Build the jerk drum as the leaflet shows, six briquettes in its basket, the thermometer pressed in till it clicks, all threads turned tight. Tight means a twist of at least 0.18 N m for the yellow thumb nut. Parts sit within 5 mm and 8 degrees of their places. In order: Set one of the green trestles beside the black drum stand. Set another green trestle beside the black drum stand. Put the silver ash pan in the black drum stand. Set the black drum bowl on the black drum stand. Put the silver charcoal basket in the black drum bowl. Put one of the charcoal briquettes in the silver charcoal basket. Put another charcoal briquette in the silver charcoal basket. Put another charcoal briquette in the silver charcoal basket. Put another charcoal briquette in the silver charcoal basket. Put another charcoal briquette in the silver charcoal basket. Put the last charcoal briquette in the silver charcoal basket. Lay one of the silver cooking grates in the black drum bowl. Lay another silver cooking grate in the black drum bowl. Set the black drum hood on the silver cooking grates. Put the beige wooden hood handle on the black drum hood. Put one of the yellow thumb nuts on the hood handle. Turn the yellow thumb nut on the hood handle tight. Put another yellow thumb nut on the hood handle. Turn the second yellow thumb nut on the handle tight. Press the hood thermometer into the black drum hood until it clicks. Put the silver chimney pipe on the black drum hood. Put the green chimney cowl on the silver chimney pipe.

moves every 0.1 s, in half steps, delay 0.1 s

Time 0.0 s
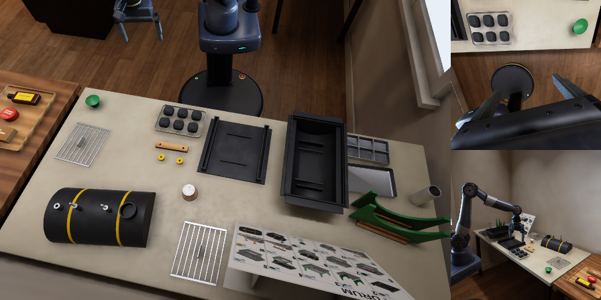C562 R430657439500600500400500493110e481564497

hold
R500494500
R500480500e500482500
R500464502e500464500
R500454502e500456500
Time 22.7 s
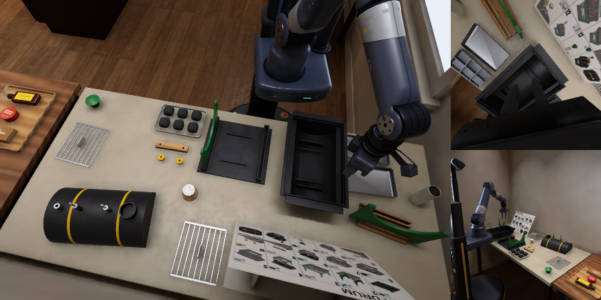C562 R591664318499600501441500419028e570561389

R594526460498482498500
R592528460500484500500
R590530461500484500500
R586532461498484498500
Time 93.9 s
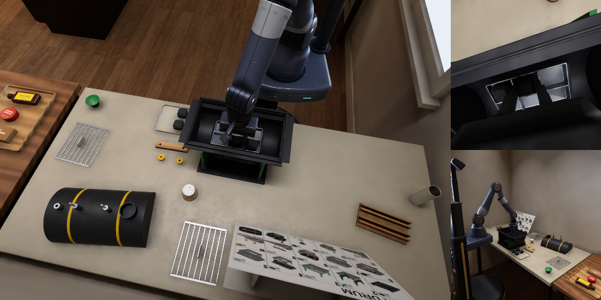C562 R512692356500600500402500521037e535561395

R500498502500500502507
R500500500
hold
R500486500
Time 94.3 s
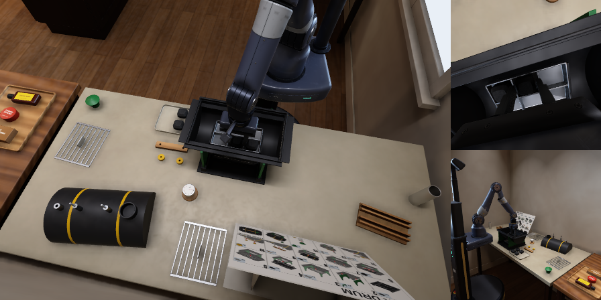C562 R512692356499600500402499521044e535561395

R500462502
R498438502500496500500
R494422503500492500500
R485420508500482498500
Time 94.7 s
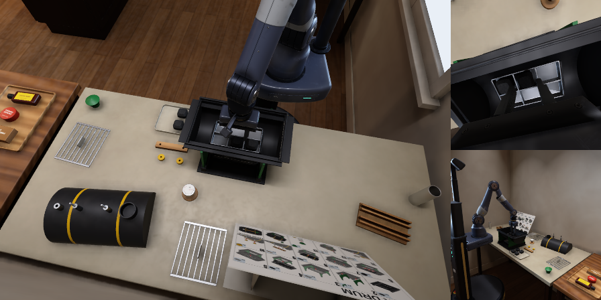C562 R512682356499600500402499519044e538558400

R471430514500472498500
R460442517500466500505
R454452522502464500500
R451458524500464500500
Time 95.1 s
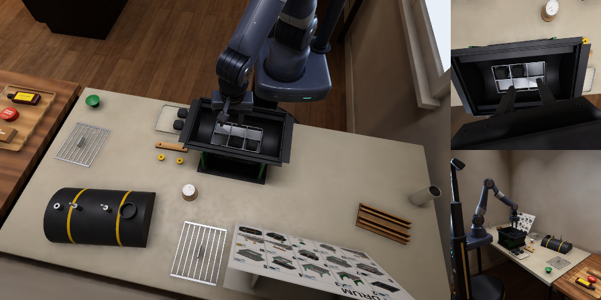C562 R505667359500600500400500497049e542553411

R447464525500464500500
R445472527500464502500
R443480527500464502500
R441488529500464500500
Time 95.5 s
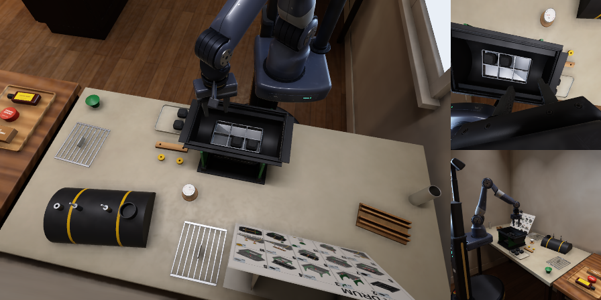C562 R493660365500600500405499469049e541552415

R439496532500464500500
R438504534500464500500
R440512534502464502500
R440522534502464502500
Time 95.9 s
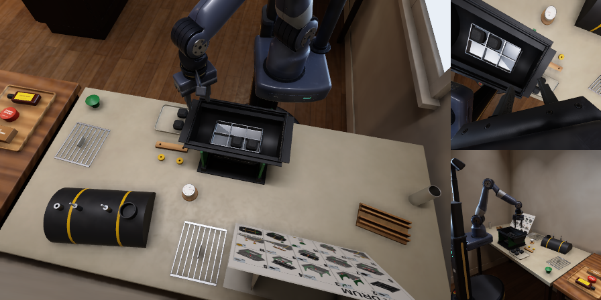C562 R480660372500600499417500445049e535553416

R442530535500464500500
R444538535500464500500
R448544533500464502500
R451552530500464502500
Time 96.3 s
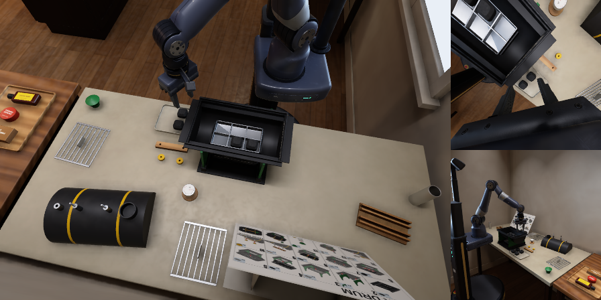C562 R467667379500600500435500424049e526557415

R459560527500464500500
R468570522500464500500
R476578519500464502500
R484580514500466502500
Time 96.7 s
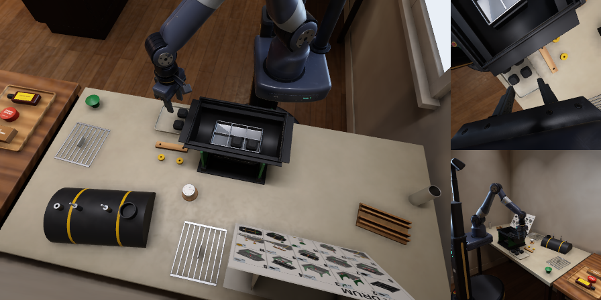C562 R458682385500600500459500409049e514563413

R491578509500470500500
R497562504500478500500
R498536502498488502500
R500516502498494502500
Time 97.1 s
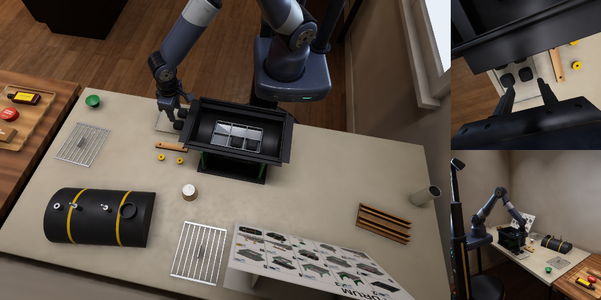C562 R456697387500600500478500403049e504572410

hold
R502500500
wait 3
R502516500502498500500
R502534500
